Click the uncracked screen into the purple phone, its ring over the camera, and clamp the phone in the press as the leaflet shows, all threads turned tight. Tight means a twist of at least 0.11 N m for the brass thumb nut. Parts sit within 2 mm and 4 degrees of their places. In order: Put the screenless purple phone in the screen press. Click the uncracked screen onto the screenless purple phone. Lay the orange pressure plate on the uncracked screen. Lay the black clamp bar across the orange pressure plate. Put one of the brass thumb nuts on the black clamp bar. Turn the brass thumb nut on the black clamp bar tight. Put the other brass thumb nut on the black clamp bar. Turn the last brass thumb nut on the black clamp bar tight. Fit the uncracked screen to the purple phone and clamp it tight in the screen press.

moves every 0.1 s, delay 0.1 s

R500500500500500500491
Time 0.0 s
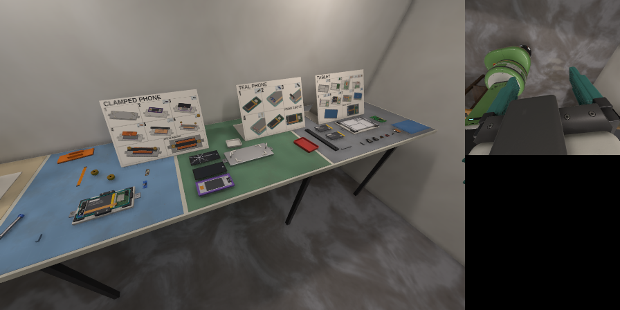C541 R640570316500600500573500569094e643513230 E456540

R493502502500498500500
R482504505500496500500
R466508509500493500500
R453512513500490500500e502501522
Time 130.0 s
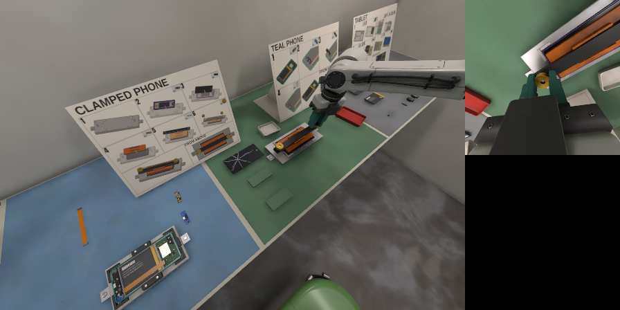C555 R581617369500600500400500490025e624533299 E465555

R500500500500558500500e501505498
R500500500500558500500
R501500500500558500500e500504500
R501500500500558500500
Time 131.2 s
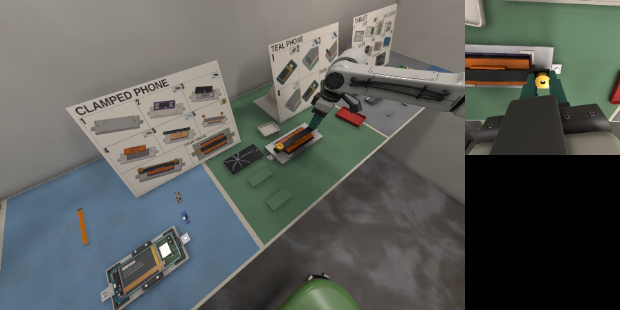C555 R581618370500600500575500566025e625541297 E465555

R501500499500558500500
R501500499500558500500e500510497
R501500499500558500500
R501500499500558500500e499511497
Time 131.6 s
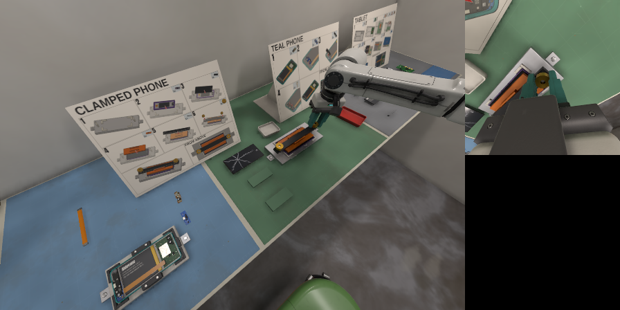C555 R581617370501600500598500478025e624547296 E465555

R500500499500558500500
R500500499500558500500e499511497
R500500499500558500500
R500500499500558500500e498512497
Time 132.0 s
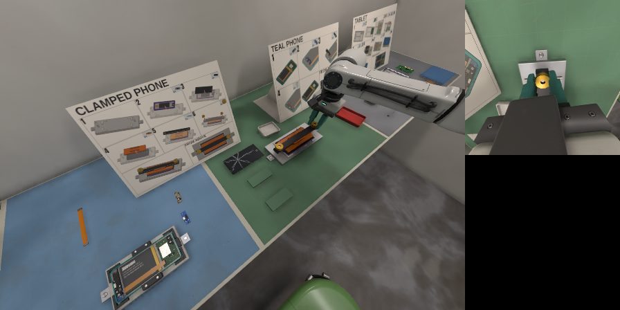C555 R582618370501600500558499419025e624551295 E465555

R500500499500558500500
R500500499500554500500e497513497
R500500500500535500500
R500500500500514500500
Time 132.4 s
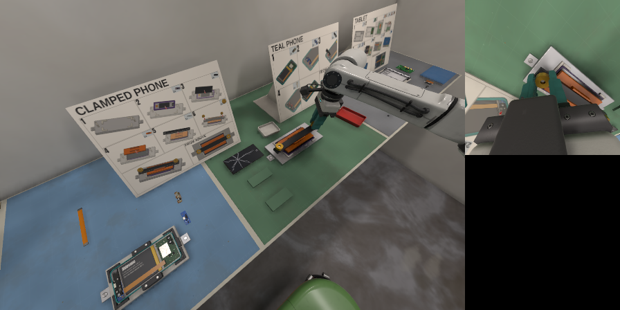C555 R582618369500600499481499402025e622556294 E465555

hold
hold
R500500500500500500512
hold
hold
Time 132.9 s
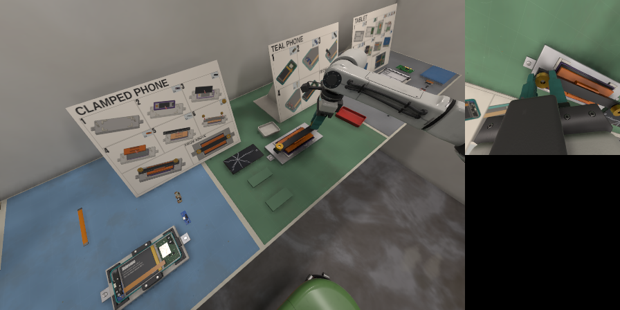C555 R582618369500600499468499405025e622557294 E465555

hold
hold
hold
R500500500500496500500
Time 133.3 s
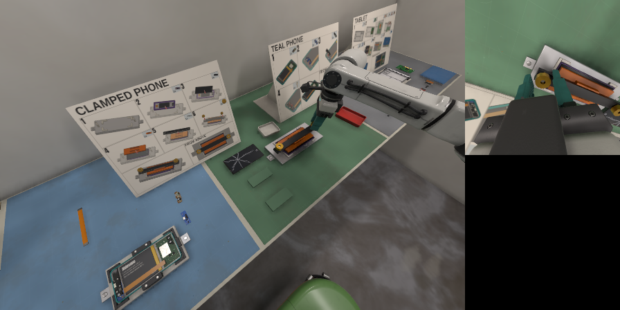C555 R582618369500600499468499405037e622557294 E465555

R500500500500476500500e503493500
R500500500500454500500
R500499499500443500500e504485502
R500499500500441500500
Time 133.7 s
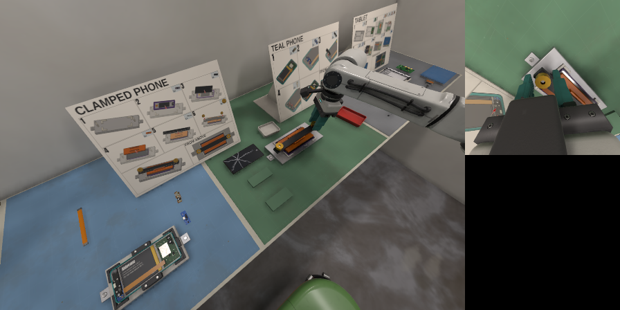C555 R582618369501600499512499401037e623555294 E465555

R500499500500441500500e503485502
R500500500500441500500
R500500500500440500500e503487501
R500500500500440501500
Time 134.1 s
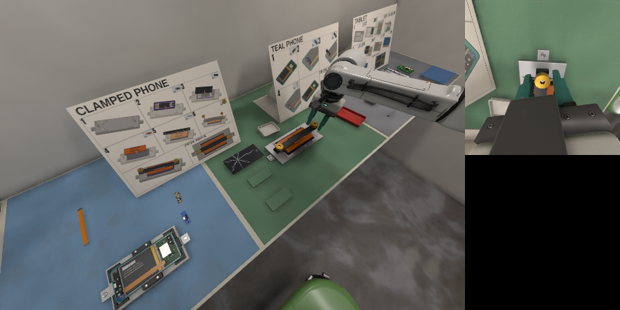C555 R582618369501600500582499443037e624549295 E465555

R500499500500441500500e502487502
R500499500500441500500
R499499499500441500500
R500500500500441500500e500489503
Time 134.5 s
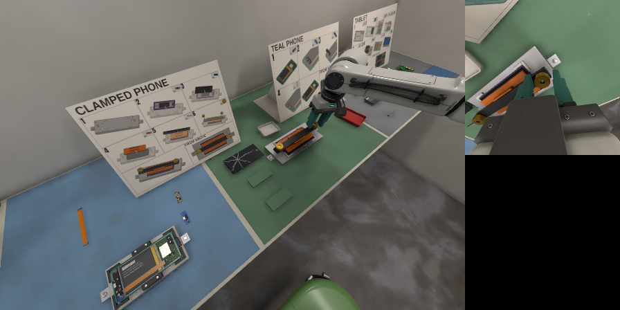C555 R581618369500600500594500535037e625543296 E465555

R500500500500440500500
R500499500500440500500
R500500499500441500500e500491502
R500499500500441500500
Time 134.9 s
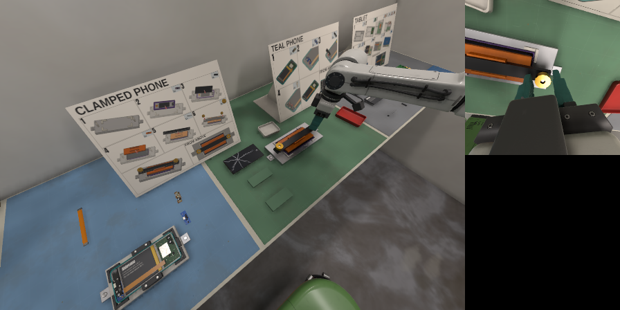C555 R582618369500600500534500594037e625539297 E465555

R500499500500440500500
R500500500500440500500e499493502
R500500500501441500500
R500499500501441500500e499490503
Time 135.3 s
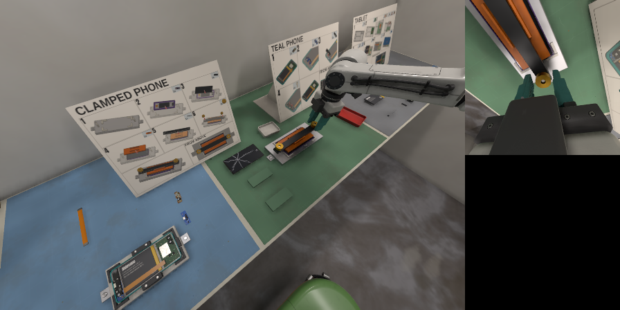C555 R582618369500600500461500592037e624537298 E465555

R500500499500441500500
R500499500500440500500
R500499500500440500500e498494503
R500499500500445500463
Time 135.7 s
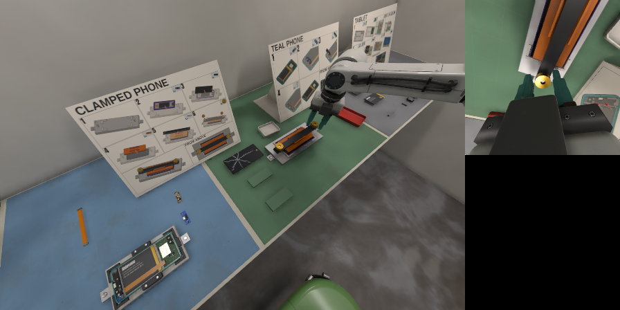C555 R581618369500600499402500520037e624534299 E465555

R500500500500465500500
R500501500500486500500
R500500500
hold
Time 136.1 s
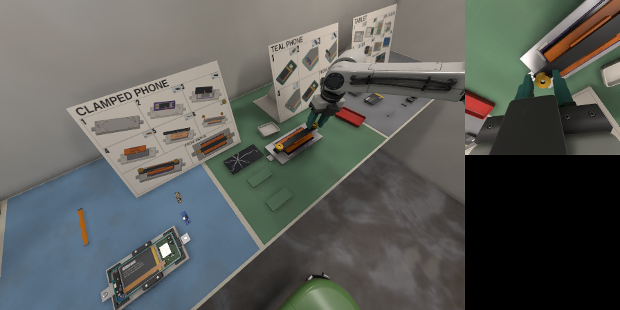C555 R582618369500600499401500488037e624533299 E465555

hold
hold
hold
R500500500500504500500
R500500500500525500500e500500500
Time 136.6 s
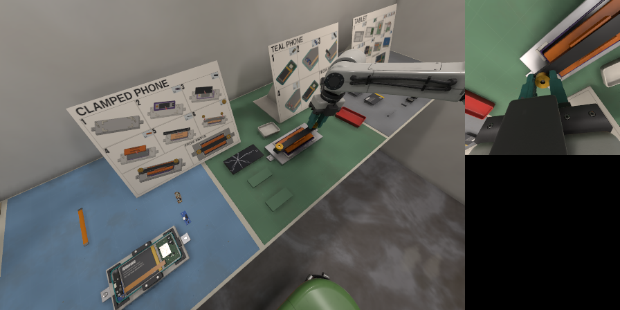C555 R581618369500600499401500489027e624533299 E465555

R500500500500547500500
R500500500500559500500
R500500500500561500500e502506497
R500500500500561500500
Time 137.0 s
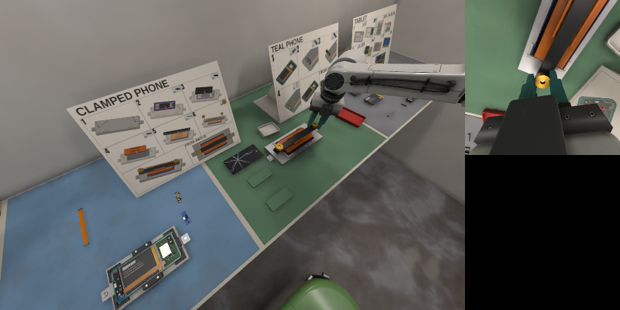C555 R581618369500600500410500543027e624535299 E465555

R500500500500561500500e501505498
R500500500500562500500
R500500500500562500500e501505498
R500500500500562500500
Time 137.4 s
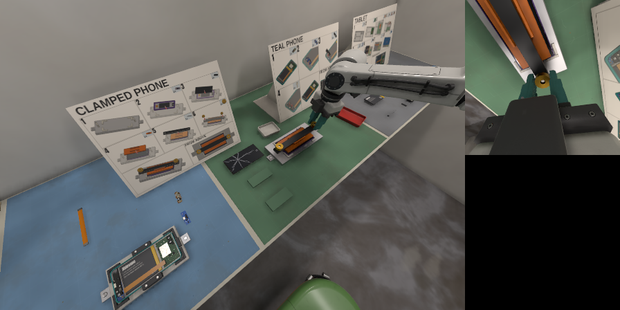C555 R581618369500600500487500599027e625538298 E465555

R500500500500562500500
R500500500500561500500e500509498
R500500500500561500500
R500500500500562500500e500508498
